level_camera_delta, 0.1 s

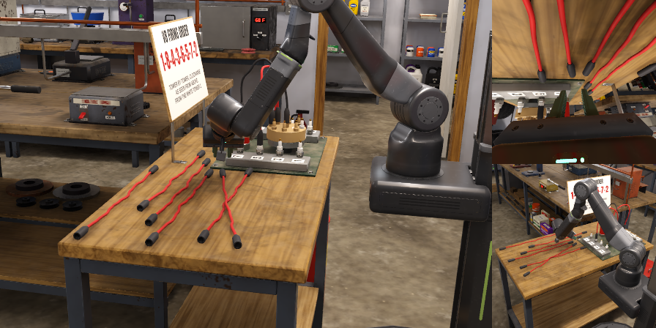R -59 498 1689, -5 70 71, -100 -2 -6, 28. Base. Camera 576, 0 30 95, 100 -2 0

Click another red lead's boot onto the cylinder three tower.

R501518501500495498500 B500500500
